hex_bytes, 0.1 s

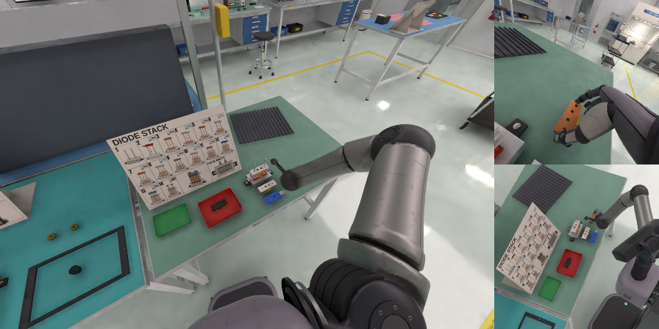R 182 635 440, -23 89 40, 87 0 49, 42, tips 13 2 105, 13 75 106, 6 38 53, -9 37 47. Base. Head -18 52. Camera 673, 0 79 61, 100 0 0

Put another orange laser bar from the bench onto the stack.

8497C67A2800800800A9E800800800800800800800800800800800800800800800800800
